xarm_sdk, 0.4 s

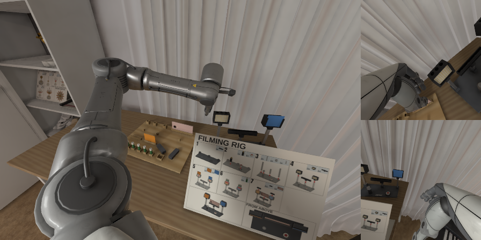R 649 -147 320, -10 28 -95, 98 21 -4, 104, tips 9 -10 133, 25 112 135, 7 113 135, -11 113 131. L 637 413 243, -5 12 -99, -87 -50 -2, 16, tips 16 -34 134, 25 -66 135, 7 -67 135, -11 -43 71. Base. Head 46 33. Camera 123 70 585, 58 61 -55, 72 -69 0
right.set_servo_cartesian([648.6, -146.5, 320.4, -177.7, -17.2, 101.7])
right.set_gripper_position(850)
right.move_thumb(8.8, -10.0, 133.1)
right.move_index(24.9, 112.3, 134.9)
right.move_middle(6.5, 112.7, 135.3)
right.move_ring(-11.4, 113.1, 131.3)
left.set_servo_cartesian([637.2, 413.2, 242.5, -179.0, 7.0, -60.2])
left.set_gripper_position(131)
left.move_thumb(15.9, -34.2, 134.2)
left.move_index(25.4, -66.2, 134.9)
left.move_middle(6.6, -66.6, 135.0)
left.move_ring(-10.8, -43.4, 70.9)
base.move(0.0, 0.0, 0.0)
head.move(46.4, 32.8)

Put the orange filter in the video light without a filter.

right.set_servo_cartesian([648.5, -146.3, 320.4, -177.7, -17.1, 101.7])
left.set_servo_cartesian([567.2, 490.6, 234.3, -179.8, 6.9, -62.6])
left.set_gripper_position(129)
left.move_thumb(16.0, -34.0, 134.2)
left.move_index(25.8, -65.9, 134.9)
left.move_middle(6.5, -65.8, 135.1)
left.move_ring(-10.8, -43.6, 70.5)
